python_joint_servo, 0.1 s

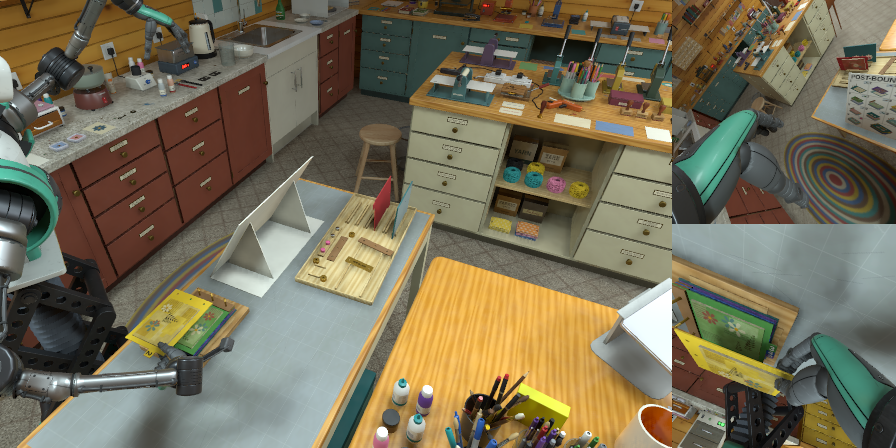R joints -39 52 28 91 104 -98 59, 188 -397 99, -18 98 -4, 0 -4 -100, 0, tips 14 40 123, 23 54 125, 6 55 125, -10 43 56, -22 41 51. L joints 101 44 -50 86 69 -108 33, 505 226 584, 0 0 -100, -100 0 0, 96, tips 15 12 123, 21 -106 124, 4 -106 125, -13 -107 122, -28 -104 102. Torso joints 351. Base. Camera 158 -1153 977, 45 65 -61, 82 -57 1
right.servo_j([-0.686, 0.904, 0.484, 1.585, 1.812, -1.718, 1.038])
right.gripper.move(0.000)
right.move_thumb(0.014, 0.040, 0.123)
right.move_index(0.023, 0.054, 0.125)
right.move_middle(0.006, 0.055, 0.125)
right.move_ring(-0.010, 0.043, 0.056)
right.move_little(-0.022, 0.041, 0.051)
left.servo_j([1.771, 0.761, -0.872, 1.502, 1.199, -1.883, 0.570])
left.gripper.move(0.096)
left.move_thumb(0.015, 0.012, 0.123)
left.move_index(0.021, -0.106, 0.124)
left.move_middle(0.004, -0.106, 0.125)
left.move_ring(-0.013, -0.107, 0.122)
left.move_little(-0.028, -0.104, 0.102)
torso.move(0.351)
base.move(0.000, 0.000, 0.000)

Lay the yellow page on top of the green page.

right.servo_j([-0.578, 0.947, 0.386, 1.529, 1.825, -1.725, 1.074])
right.move_thumb(0.020, 0.085, 0.093)
right.move_index(0.018, 0.029, 0.111)
right.move_middle(0.004, 0.032, 0.110)
right.move_ring(-0.011, 0.042, 0.056)
right.move_little(-0.021, 0.041, 0.052)
left.servo_j([1.771, 0.759, -0.874, 1.497, 1.198, -1.881, 0.568])
